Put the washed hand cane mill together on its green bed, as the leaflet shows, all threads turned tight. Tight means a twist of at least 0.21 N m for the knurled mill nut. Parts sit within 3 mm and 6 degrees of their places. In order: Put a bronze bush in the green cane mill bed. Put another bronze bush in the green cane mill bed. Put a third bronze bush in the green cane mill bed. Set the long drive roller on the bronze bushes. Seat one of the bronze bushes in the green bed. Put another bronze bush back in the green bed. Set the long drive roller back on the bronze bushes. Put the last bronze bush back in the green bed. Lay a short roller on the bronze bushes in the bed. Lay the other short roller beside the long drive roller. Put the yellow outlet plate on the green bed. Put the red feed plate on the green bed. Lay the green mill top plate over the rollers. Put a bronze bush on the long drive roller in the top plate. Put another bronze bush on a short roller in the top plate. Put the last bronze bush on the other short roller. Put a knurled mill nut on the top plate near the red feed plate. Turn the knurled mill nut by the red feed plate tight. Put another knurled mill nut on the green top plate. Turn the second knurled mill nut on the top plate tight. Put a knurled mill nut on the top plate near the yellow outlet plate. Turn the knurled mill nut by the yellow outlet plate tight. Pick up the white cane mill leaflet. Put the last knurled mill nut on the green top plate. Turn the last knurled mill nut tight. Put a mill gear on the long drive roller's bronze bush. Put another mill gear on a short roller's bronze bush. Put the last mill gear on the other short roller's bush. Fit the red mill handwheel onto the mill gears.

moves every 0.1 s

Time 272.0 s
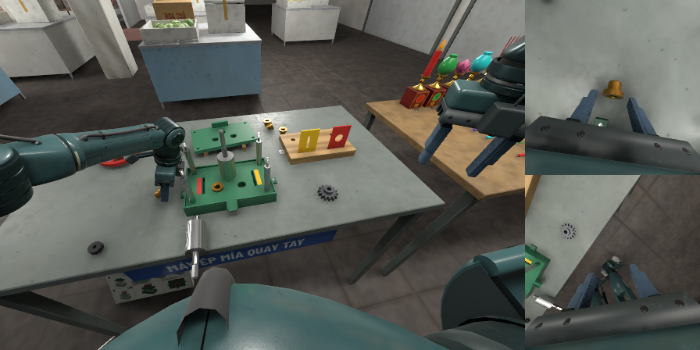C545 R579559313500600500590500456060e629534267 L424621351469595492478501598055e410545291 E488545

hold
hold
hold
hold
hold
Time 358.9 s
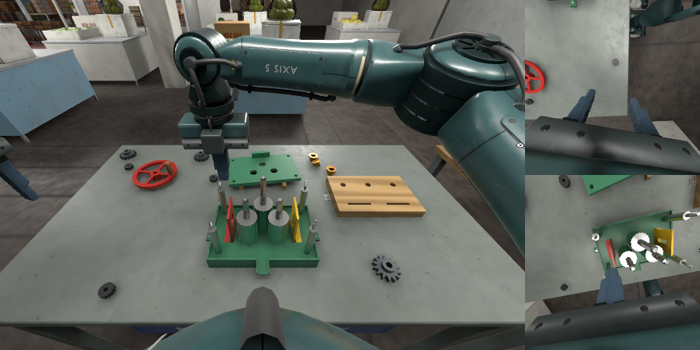C541 R480568327500600501600500501000e552519307 L405560294500600500473500404060e365537239 E500541

hold
hold
hold
hold
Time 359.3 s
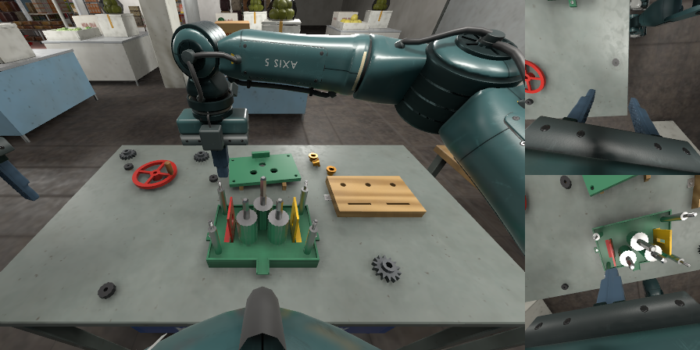C541 R480567327500600501600500501000e552518307 L405560294500600500473500404060e365537239 E500541

hold
R500501499
hold
hold
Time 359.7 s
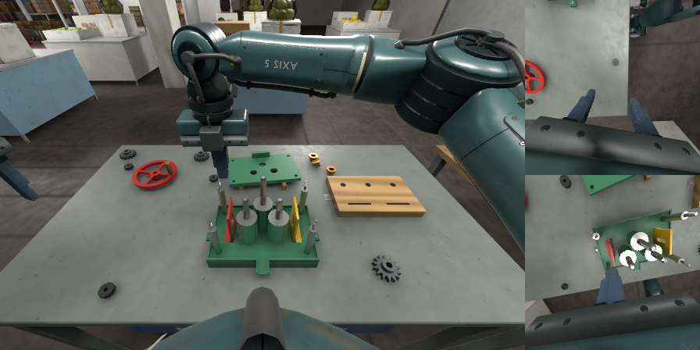C541 R480568327500600501600500501000e552518307 L405560294500600500473500404060e365537239 E500541

hold
B503498500
B511491500
B521483499
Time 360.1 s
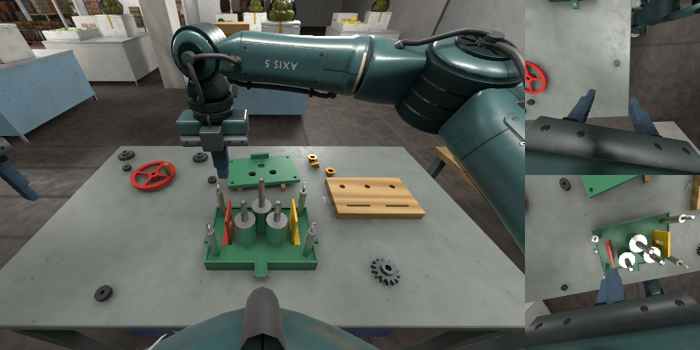C541 R480568327500600501600500501000e552519306 L405560295500600501473501404060e365537238 E500541

B527479499
B524481499
B514489499
hold
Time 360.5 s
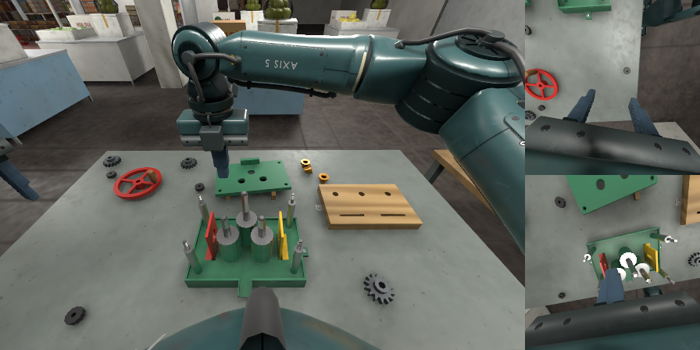C542 R480568327500600500600500501000e552518306 L405560294500600500473500404060e365537238 E500541

hold
hold
hold
hold
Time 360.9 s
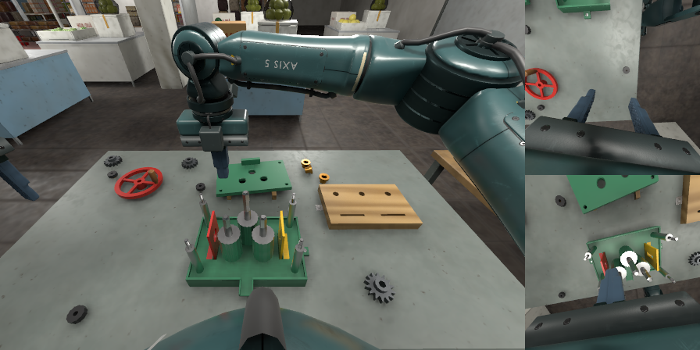C541 R480568327500600500600500501000e552518307 L405560294500600500473500404060e365537239 E500541

hold
R500500500500501500500 L500501501500501500495
R503502503499505500500 L504504506500506500500
R506505508499511500500 L508507513500512501490
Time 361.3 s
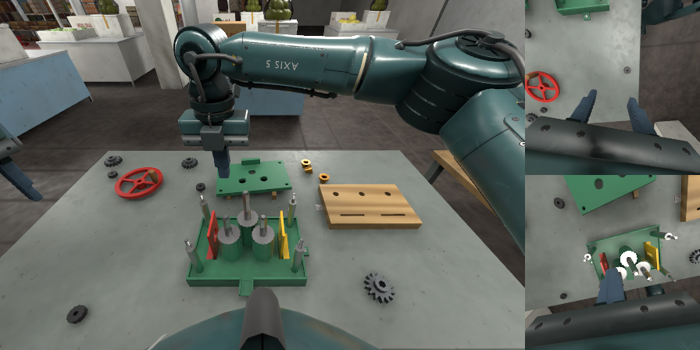C541 R480568327500600500600500498000e552519307 L405561295500600500470500405055e366537240 E500541

R511510514498519501500 L513513523499521501500
R514513518497526501500 L518518530499528502487
R516514520497530501500 L520520534499532502500
R516515521497531501500 L521520536499534502486
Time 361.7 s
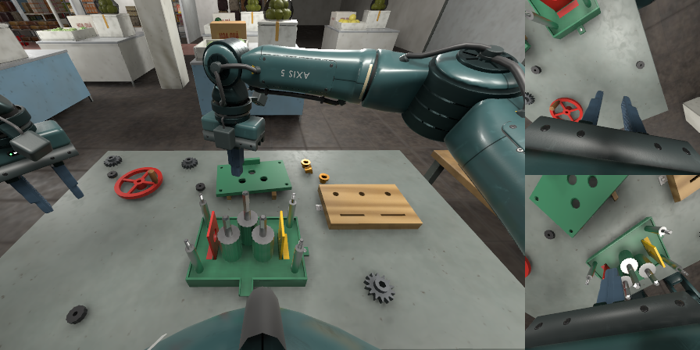C541 R487574335498600496591501458000e556522308 L413569309497600500432497427029e368537253 E500541

R517515522497532502500 L521521537499535502500
R517515522497532502500 L521521536499534502486
R517515522497532502500 L521521536499534502500e517502534
R515514522497532502500 L521521536500534502493
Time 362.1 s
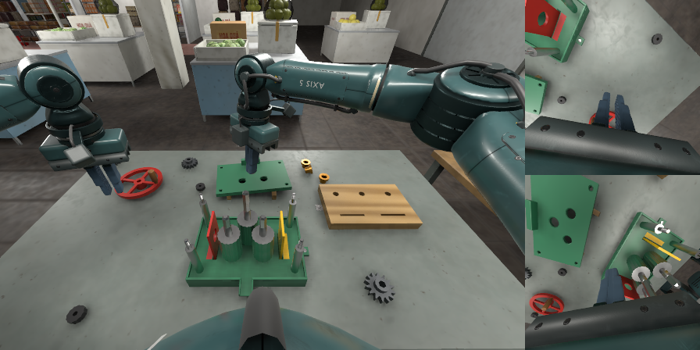C541 R494580345492599494561500420000e562526309 L422578325493600500405494470007e375538270 E500541

R516515523498532502500 L521520537500535502500
R516515523499532503500 L521520537500534502495
R516515522499531503500 L521521537501534501500
R516515523499532503500 L521521537501534501500
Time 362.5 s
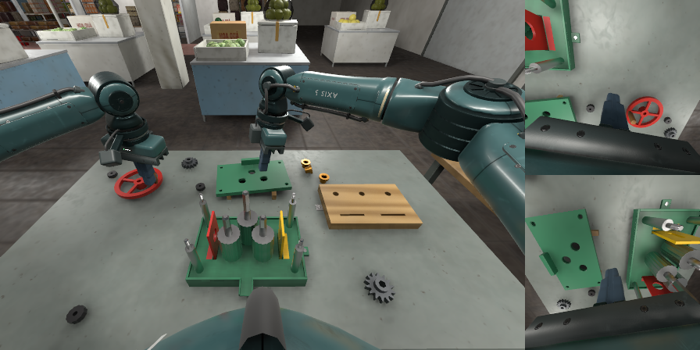C541 R500586353486599496523499403000e566530309 L431585339492600504401491515000e384541283 E500541

R516515523499532504500 L521521537502534501500
R516515524500532504500e511505499 L522520537502534501500e523504522
R516514523500531503500e508504499 L521520537502534501500
R517514524500532503500e507505499 L521520538503535501500
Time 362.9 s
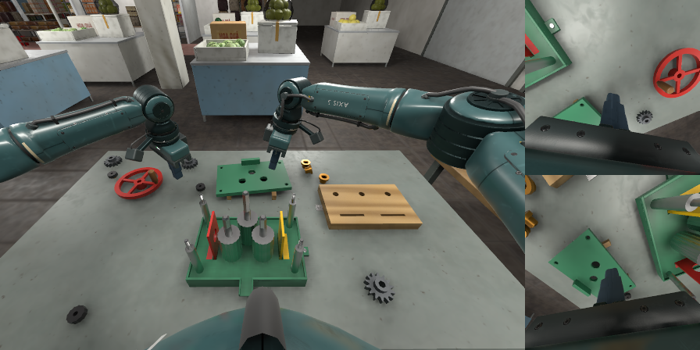C541 R508593365480598505470498405000e571533309 L441596358494599511426488566000e395544293 E500541

R517515524501532503500 L522521537503535501500
R517515524502532503500 L523520537502534501500
R518515524503532503500 L521519536502533501500
R518515525503532503500 L519518533502530501500
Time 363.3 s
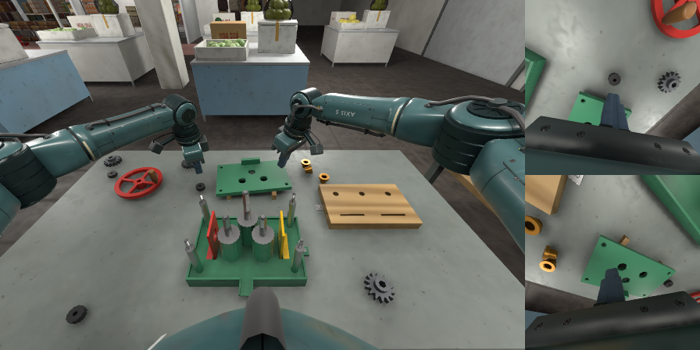C541 R516600376480596517429498430000e573536308 L450604373499599516467485593000e408548301 E500541

R518514525503532502500 L515514525502524501500
R518515524503531502500 L510508516502516500500
R517514523503530502500 L504503508
R517513521503529502500 L502501503501502500500
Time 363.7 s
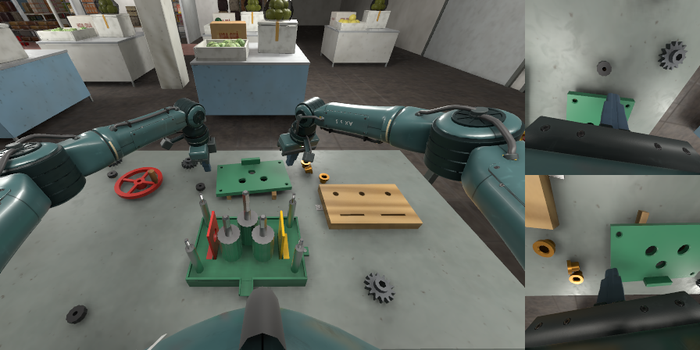C541 R524606386487595529405497469000e572539309 L454608379502598517486483597000e416550304 E500541

R512509516502522502500
R508506510501514501500 L500499500500500500500
R504503505
hold
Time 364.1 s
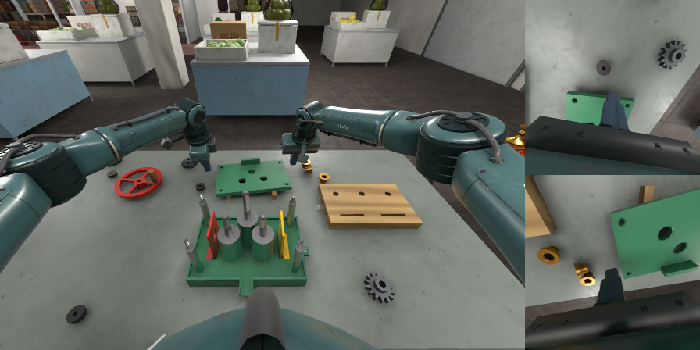C541 R527608390492594532401496486000e569540309 L454608379501598518486483598000e417550304 E500541

R500499500501500500500
hold
R500500500500500500500
R500500500
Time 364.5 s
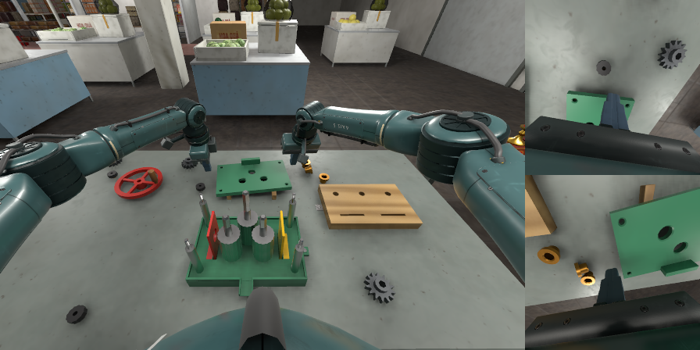C541 R527608390492594533401496487000e569540309 L454608379502598518486483598000e416550304 E500541

hold
hold
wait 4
R499509500 L501511500500500499500
R498519499501500499500 L503521499
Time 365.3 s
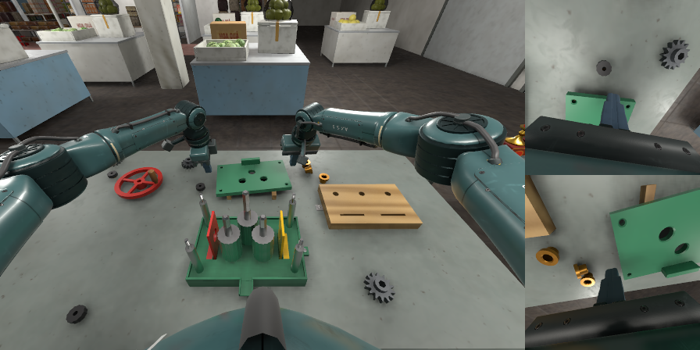C541 R527611390492594533401496486000e569541309 L454611379502598518486483597000e417551304 E500541

R497526498501500498500 L505527499
R497525497 L505526500500500499500e506509500
R496519498 L505521500
R495514499 L505514500
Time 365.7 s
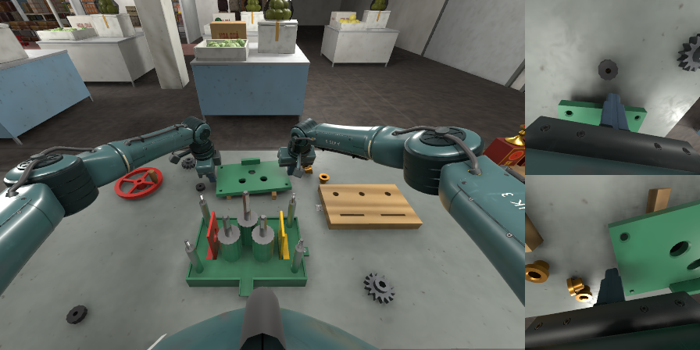C541 R525620389493594533401498486000e566546309 L456620379503598517485483598000e419555304 E500541

R496507500 L504508500
hold
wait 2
R498500499 L502499500
R495500499 L504499500
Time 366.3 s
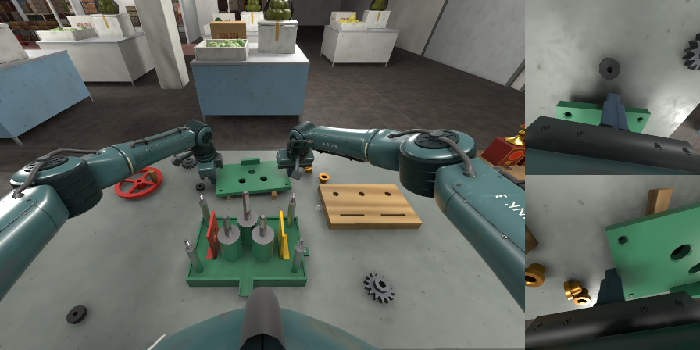C541 R524621389493594534401498487000e565547309 L457622379503598517485483598000e420556304 E500541

R492500499 L507500501
R489500498 L510500501
R486500498 L513500501
R484500498 L515500502
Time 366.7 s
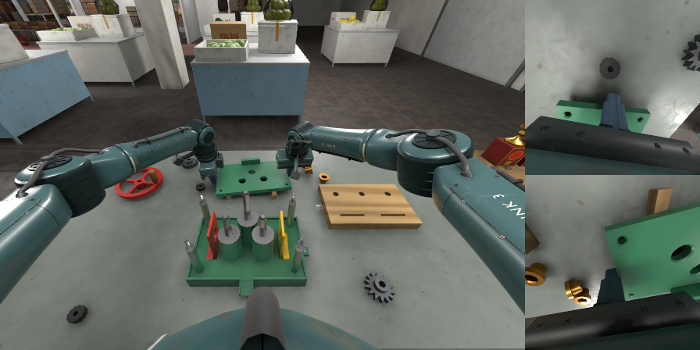C541 R524621389496594534401500488000e564547310 L457622379501599517485483597000e422556305 E500541

R482500498 L516500502
hold
hold
R482499497500499503500 L517498501
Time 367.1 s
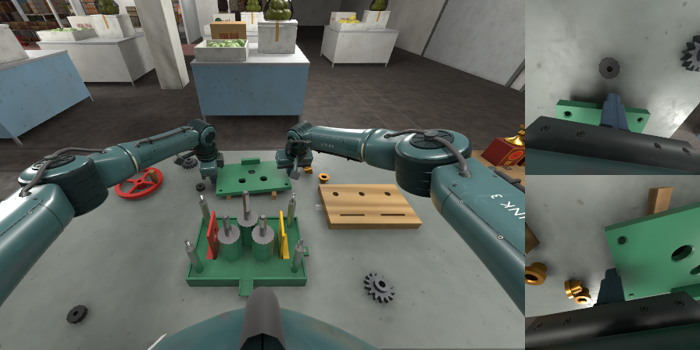C541 R524621389496594534401500488000e564547310 L457622380500599517484484597000e422556305 E500541

R481492497 L518491501
R481483497 L519482501
R480470495 L520470499
R480462491 L521461495
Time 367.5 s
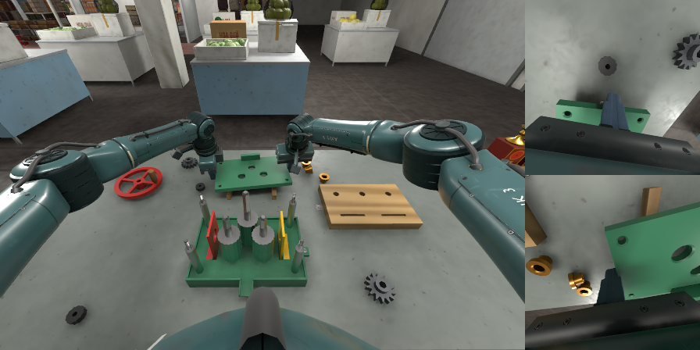C542 R524616388497594533401501488000e565544309 L457617379499599516484484597000e421554305 E500541

R479456486 L521455490
R479453481 L521451485
R479450476 L521448480
R479449473 L521447477
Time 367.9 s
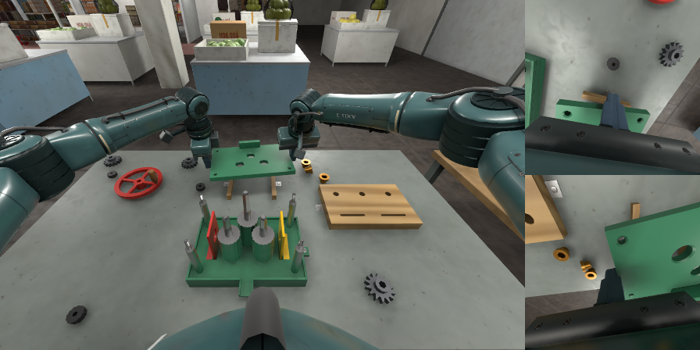C542 R525597381497594534401502488000e573532308 L458597372499599516484484597000e414547303 E500541

R480448473 L520447476
R480447472 L519446475
R481450468 L519448472
R482454462500499504500 L518453468
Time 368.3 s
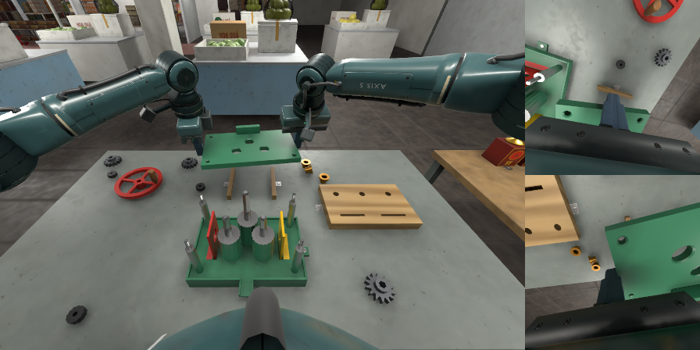C542 R525577370497594534401501488000e581520303 L458578361499599516484484597000e407539301 E500541

R482463454500501504500 L518463463501504495500
R483472447501502504500 L517471457501506495500
R484482442501502504500 L516481453501507495500
R485489440500503504500 L516489452501507495500
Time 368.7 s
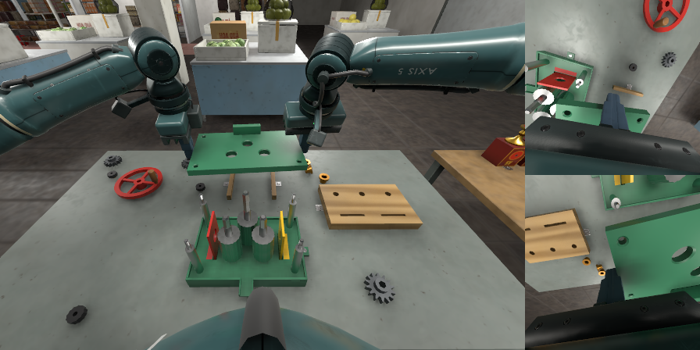C541 R525569349499594534400501493000e590511296 L458570343500599516489484598000e398536295 E500541

R485494439500503504500 L516493452501507495500
R486495440500503504500 L515495453501507495500
R487495443501503504500 L515495454501507495500
R487496449501502504500 L515496458501506495500
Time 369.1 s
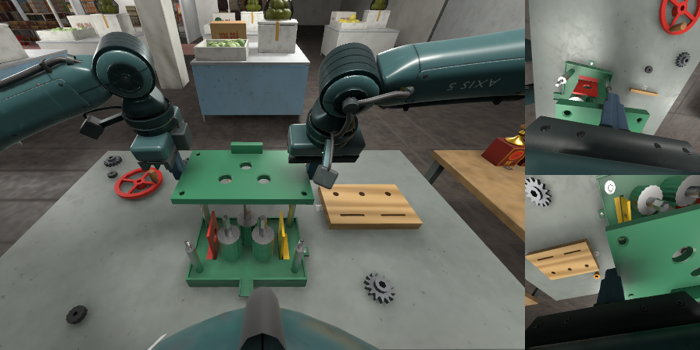C541 R525569325501594534400501500000e596507291 L458570324501599517496483598000e391537289 E500541

R487498462 L514499468
R488500477500499504500 L513500479500503495500
R488499489 L513499489
hold
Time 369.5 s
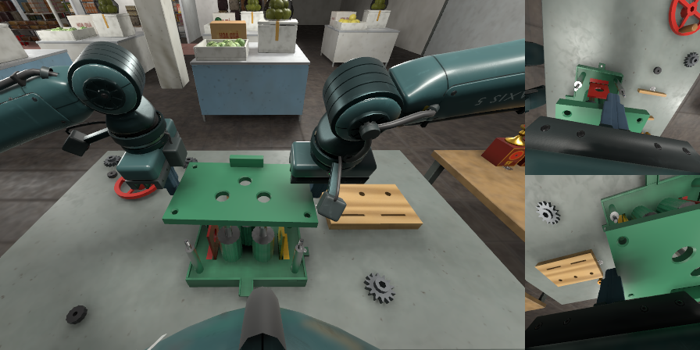C541 R525570316502594534400501502000e597506289 L458571317501599516498484599000e388538287 E500541

hold
L513496499
L513497499
R488499500502497503500 L512501497501501495500
R488503500502495503500 L512506495502500494500
R488509500 L511511495
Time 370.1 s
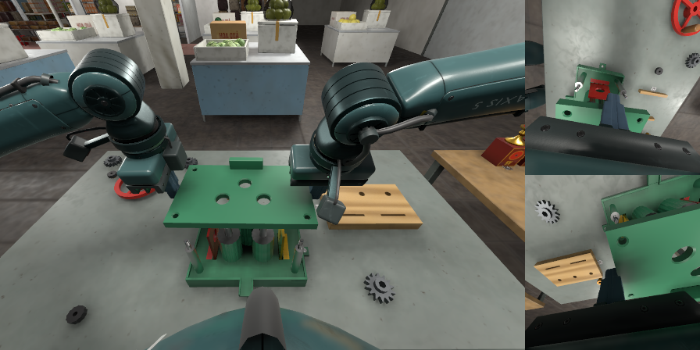C541 R525572317502594534400502500000e597507290 L458573316502599517496483599000e387539286 E500541

R488513499501497503500 L511514497
R489516499 L512516499501501496500
R488516499 L512516499
R489513499 L512513499
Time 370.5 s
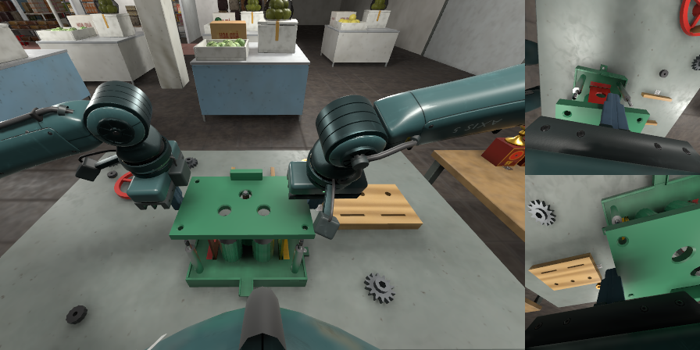C541 R525580317502594534400502500000e596510292 L458581316502598517496483598000e386543285 E500541

R488509499 L512509499
R488503499 L512503499
hold
hold
R488496500 L512496499
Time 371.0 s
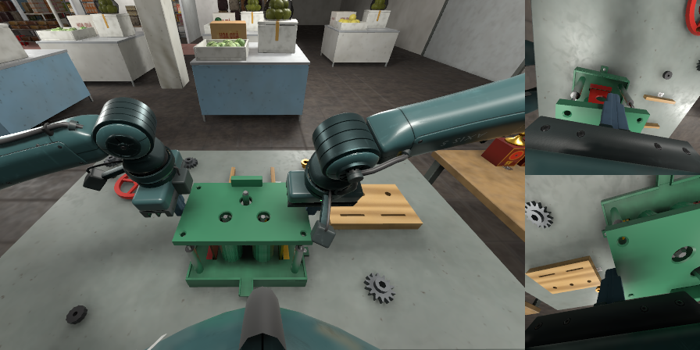C541 R525584316502594534400502500000e596512294 L458585316502598517495483598000e386545284 E500541

R488498500 L512498500
R489500500 L512500500
R488501500502498504500 L512501500
R488502500 L512501500
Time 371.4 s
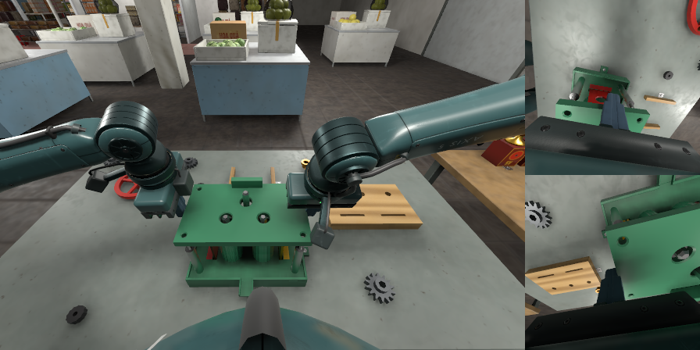C541 R525585317502594535400502500000e595513294 L458586316502598517495483598000e386545284 E500541

R488502499 L512502499
R489501499 L512502499
R489501499 L512501499501502495500
R488502499 L512501499
